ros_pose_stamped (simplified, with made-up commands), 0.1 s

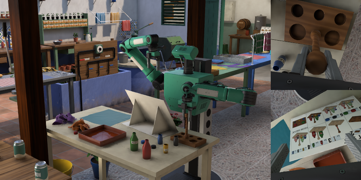R 304 -134 441, -4 0 -100, 30 96 -1, 110. L 428 257 165, -1 0 -100, 1 100 0, 30. Base. Camera 2233 1486 887, -71 -66 -24, -68 73 -1
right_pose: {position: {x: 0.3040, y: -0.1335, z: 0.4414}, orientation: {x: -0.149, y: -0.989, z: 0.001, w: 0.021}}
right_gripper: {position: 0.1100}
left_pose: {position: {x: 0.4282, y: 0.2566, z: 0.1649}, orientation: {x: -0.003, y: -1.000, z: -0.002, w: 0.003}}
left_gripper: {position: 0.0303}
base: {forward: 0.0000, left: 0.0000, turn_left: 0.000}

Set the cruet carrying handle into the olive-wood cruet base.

right_pose: {position: {x: 0.3041, y: -0.1342, z: 0.4413}, orientation: {x: -0.149, y: -0.989, z: 0.001, w: 0.021}}
left_pose: {position: {x: 0.4251, y: 0.2571, z: 0.1620}, orientation: {x: -0.004, y: -1.000, z: -0.002, w: 0.006}}
left_gripper: {position: 0.0204}
